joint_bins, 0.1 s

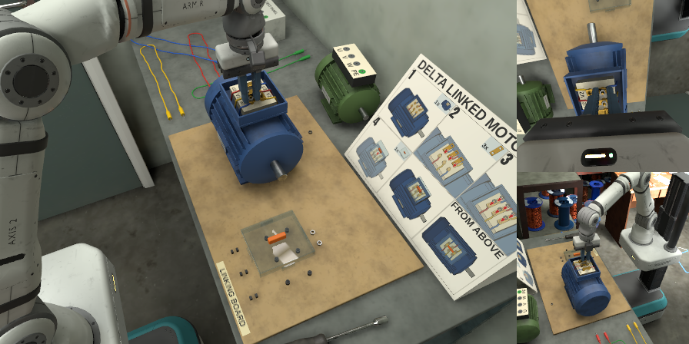R joints -28 27 79 0 73 121, 574 272 240, 0 0 -100, -100 5 0, 14. Torso joints 402. Base. Camera 374 -309 754, 21 59 -78, 92 -39 -5

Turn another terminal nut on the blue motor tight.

128 128 128 128 128 84 33 128 128 128 128
